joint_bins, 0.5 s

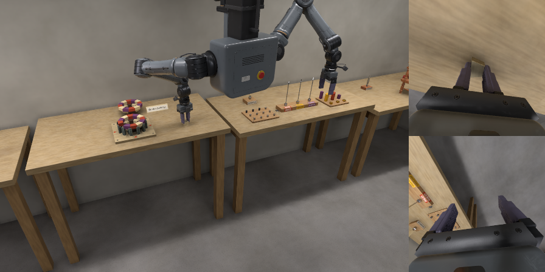R joints -17 138 -123 127 39 20 5, -111 -577 1108, 0 0 -100, -94 34 0, 94. L joints 82 33 -115 111 -64 -17 -11, 371 153 888, 0 0 -100, 7 -100 0, 29. Torso joints 512. Base. Camera -1149 907 1782, 74 -44 -51, -52 -86 -2

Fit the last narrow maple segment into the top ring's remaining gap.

128 128 128 128 128 128 128 255 159 153 137 157 107 151 141 57 128 128 128 128
